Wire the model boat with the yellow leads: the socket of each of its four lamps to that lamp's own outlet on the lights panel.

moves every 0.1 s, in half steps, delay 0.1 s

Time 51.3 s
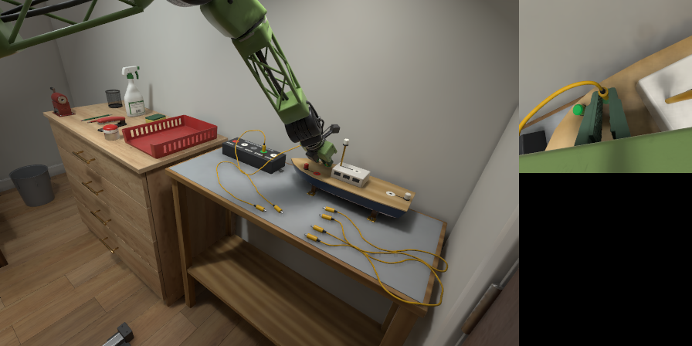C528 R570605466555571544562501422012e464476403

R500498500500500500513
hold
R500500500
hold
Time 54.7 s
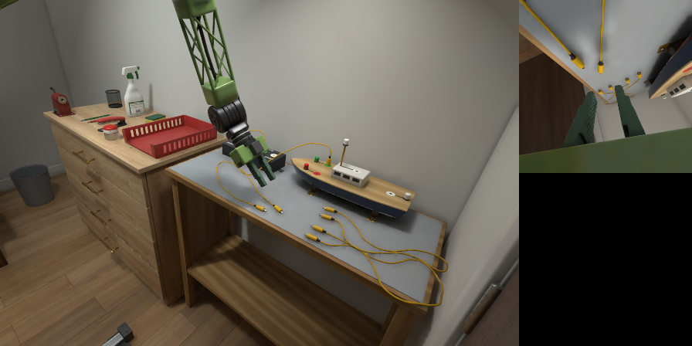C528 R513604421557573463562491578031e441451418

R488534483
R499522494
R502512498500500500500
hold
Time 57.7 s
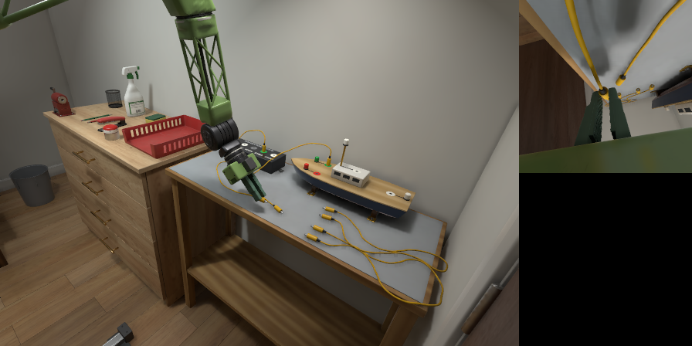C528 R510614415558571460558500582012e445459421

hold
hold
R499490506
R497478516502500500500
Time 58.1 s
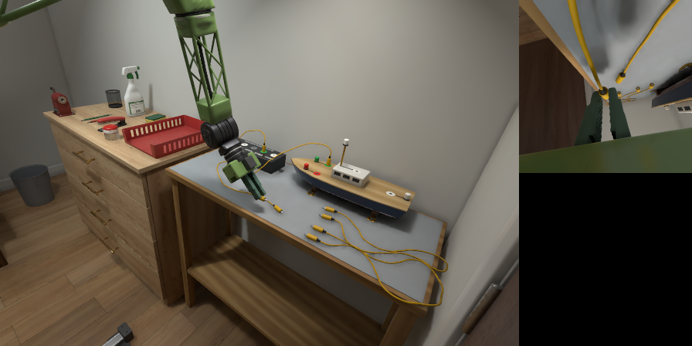C528 R510614415558571459558500582012e445459420

R488474541508500499500
R482480567516502500500
R475484590526506502500
R472484602538512504500
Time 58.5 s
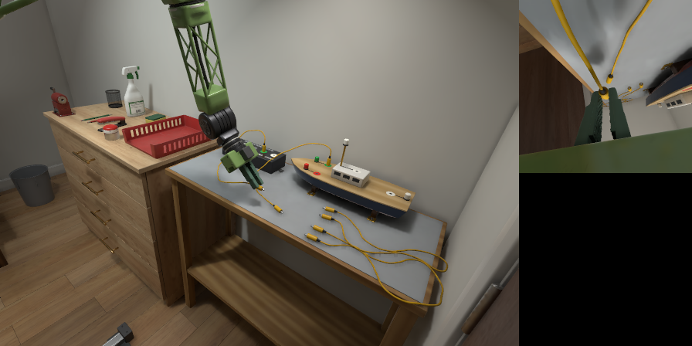C528 R506609429557575466559491580012e438453424

R472484610546518506500
R472488610551520511500
R472488604555524513500
R473486598555526515500
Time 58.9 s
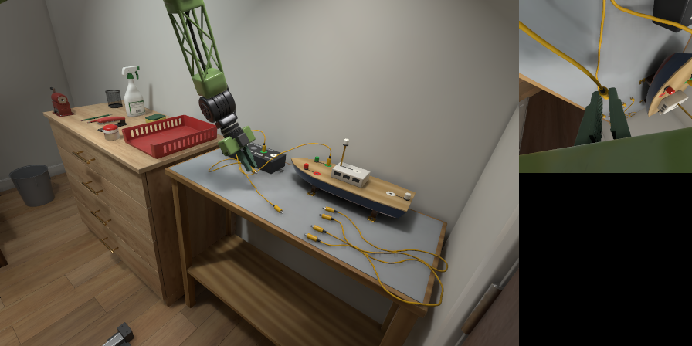C528 R501606449550585484570471566012e433448427

R473488594553526517500
R475490590552528519500
R476488588552528521500
R475486590552528523500
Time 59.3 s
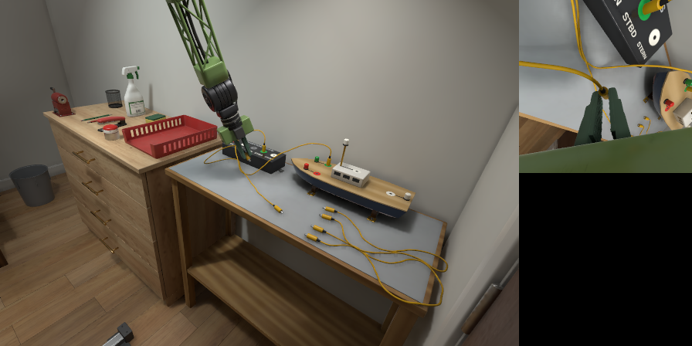C528 R495604469538592509585461536012e429444426

R475486592552528525500
R475486592550526525500
R475486596550526529500
R474484604550524529500
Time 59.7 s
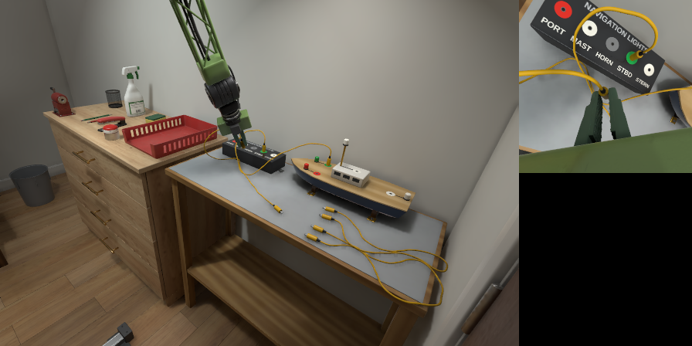C528 R490601488527589536595469505012e429444427

R472482608548520529500
R471482612544518526500
R472488610538512522500
R473498600531506517500
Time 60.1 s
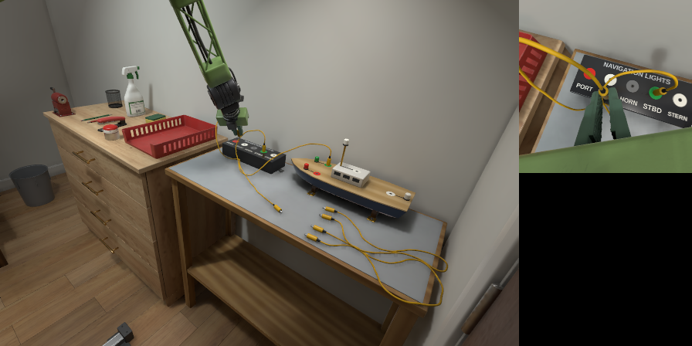C528 R484597511517578560598491484012e429448431

R481516575519502510500
R488532545510502505500
R494534522506500503500
R497524506502500502500
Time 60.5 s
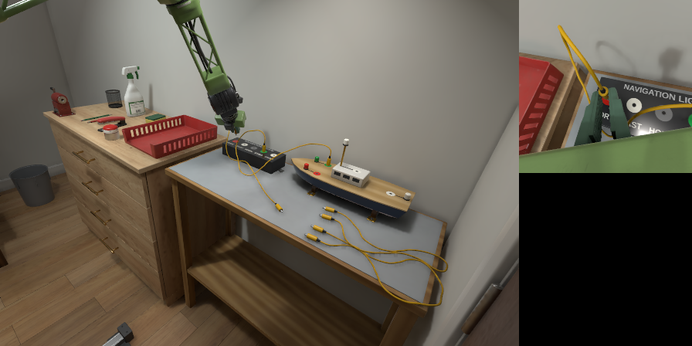C528 R480601525514571569598499481012e428456438

R500512500
hold
hold
hold
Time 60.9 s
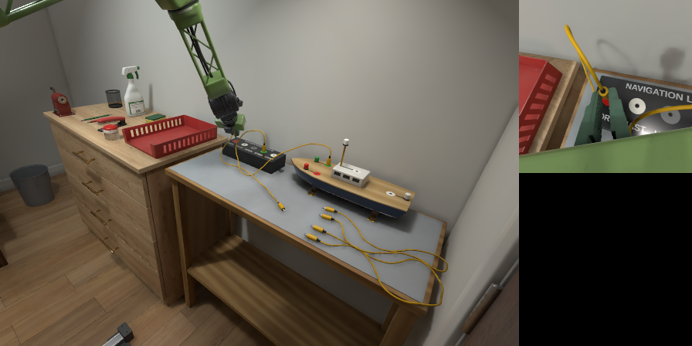C528 R480603526513571569598500481012e429459439

R500502500
hold
hold
hold
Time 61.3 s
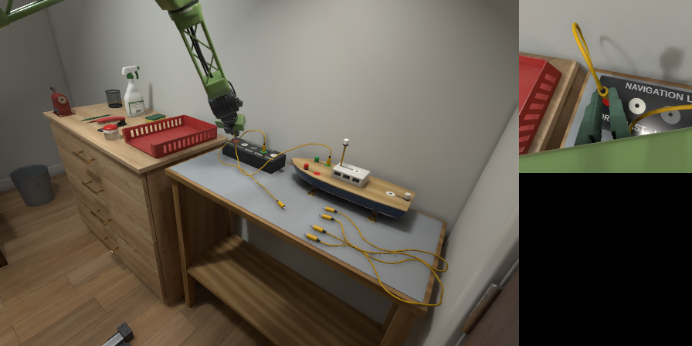C528 R480603526513571569598500481012e429459439

hold
R502504498502500498500
R502510498504500498500
R500514498
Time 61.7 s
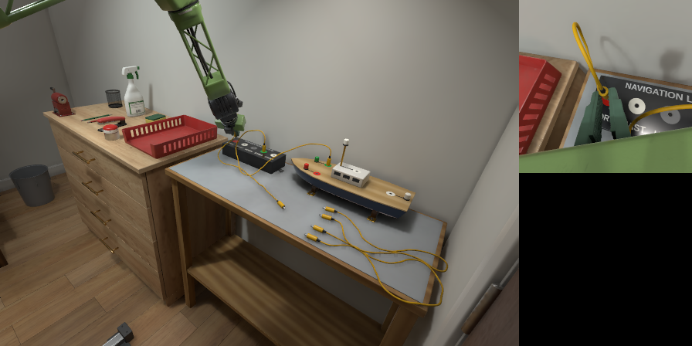C528 R480604525514571570598500481012e429459439

R500514500
R500514500
R500516500
R500518500
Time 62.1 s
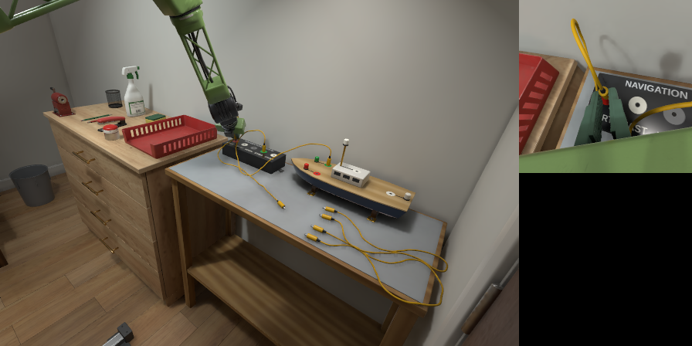C528 R480607525514570570598500481012e430462440

R500520500
R500526500
R500528500
R500528500
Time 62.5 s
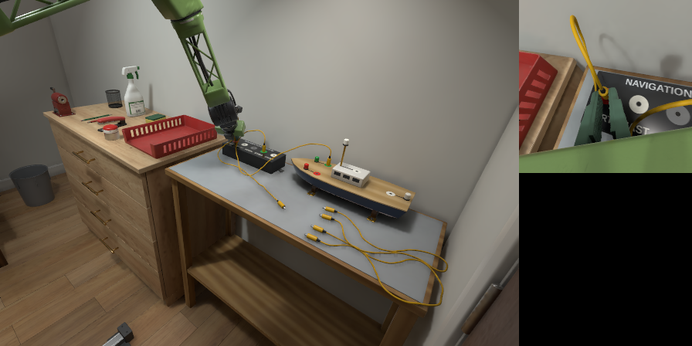C528 R480609525514569571598500481013e431464441

R500524500
hold
hold
hold
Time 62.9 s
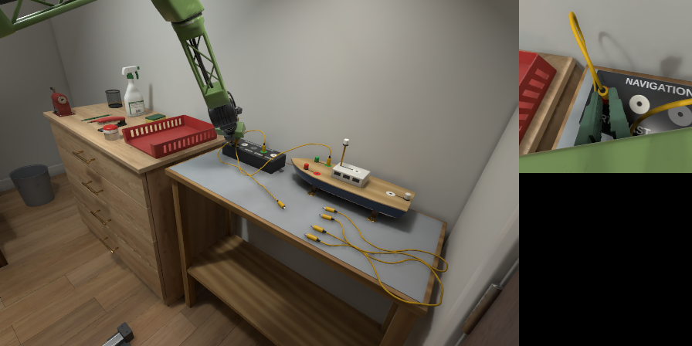C528 R480610525514568572598500481012e432465441

R500514498
R500506498
R500502498
R500498500
hold
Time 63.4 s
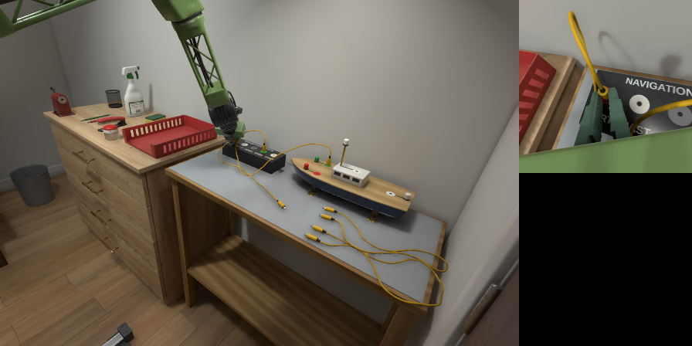C528 R480610525514569571598500481013e431465441

hold
R500498498500500500512
hold
R500500500
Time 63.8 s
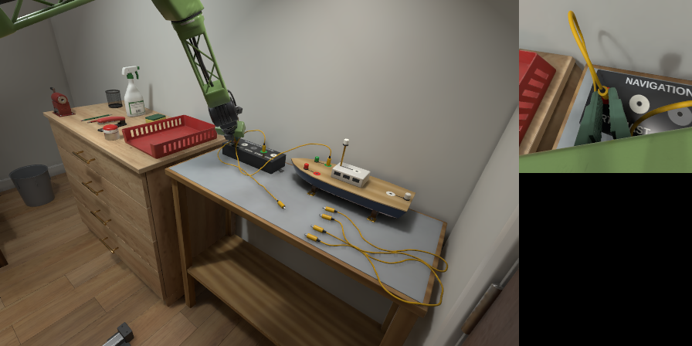C528 R480610525513570570598500481013e431464441

hold
R500502500
hold
hold
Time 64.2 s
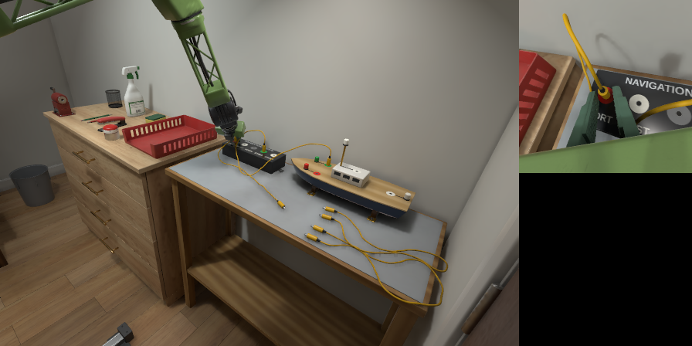C528 R480609525513570570598500481024e431464441

hold
R499488490
R498474478
R500460456496500498500
R508458434492500495503
R524466412483500490500
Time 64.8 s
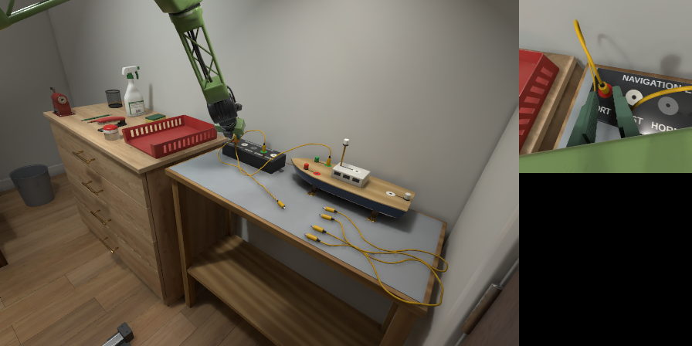C528 R480605520514570570598499481025e431459437

R540482397471498483504
R550498390458494478500
R553508388448490473500
R554508393442486472500
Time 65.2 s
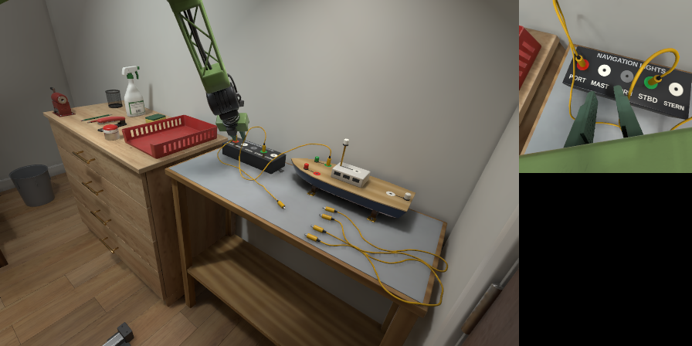C528 R487600500521581555598485485029e431448428

R549510402444486475503
R539506427456488480500
R523504452467490489500
R516502463472492493500
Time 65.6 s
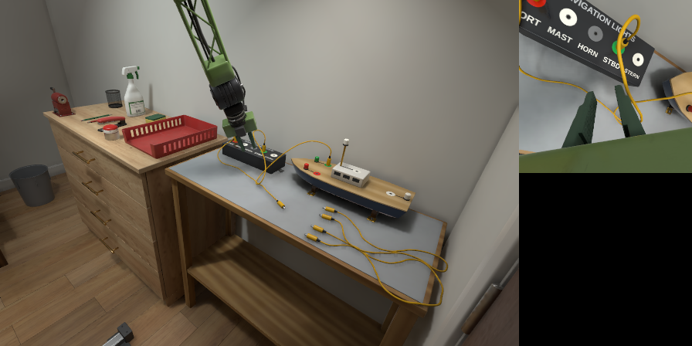C528 R498602478533591524593464505032e431444425

R517504467474494494500
R519504468476494494500
R525504452467490493500
R535504427451486491500
